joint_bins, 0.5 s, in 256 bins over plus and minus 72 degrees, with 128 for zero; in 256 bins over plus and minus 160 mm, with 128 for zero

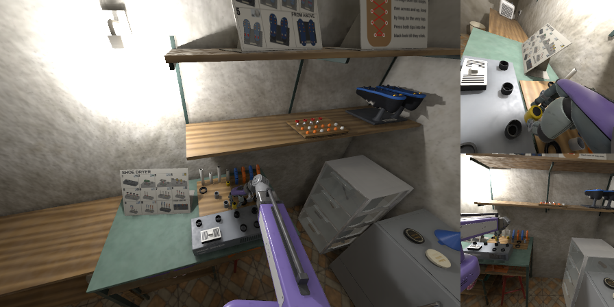R joints -4 81 46 39 -72 -65, 577 164 156, -15 10 -98, 45 89 2, 20, tips 15 29 122, 24 64 123, 6 63 123, -8 29 64, -17 31 56. Torso joints 708. Base. Camera 43 174 922, 80 2 -60, 3 -100 0

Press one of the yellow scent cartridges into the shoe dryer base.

131 127 122 128 104 96 13 128 130 126 128 127 127 128 126 127 128 128 128 128 128 128 128 128 128 128
